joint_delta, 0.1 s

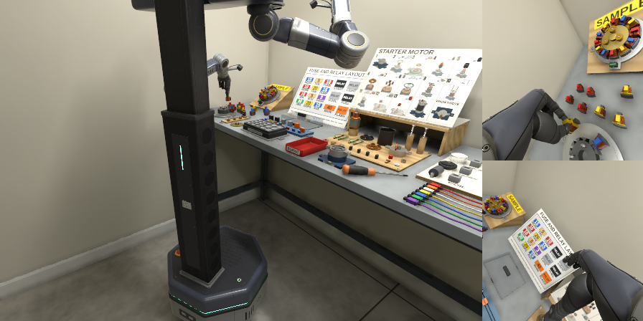R joints 73 77 -49 103 71 -98 17, 462 -372 1237, 0 0 -100, 100 0 0, 96, tips 15 -12 123, 21 106 124, 4 106 125, -13 107 122, -28 104 102. L joints 44 28 -59 98 -4 -82 43, 536 247 977, 6 3 -100, -90 -42 -7, 0, tips 15 -36 124, 16 -54 126, 6 -44 64, -10 -42 56, -22 -41 52. Torso joints 700. Base. Camera -862 -655 1267, 79 46 -40, 50 -87 -1

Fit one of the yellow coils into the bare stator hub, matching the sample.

R499500499499499501500500 L685417467578593560250501t501491497i502510496m500500499r499500499l500500500 B500500500
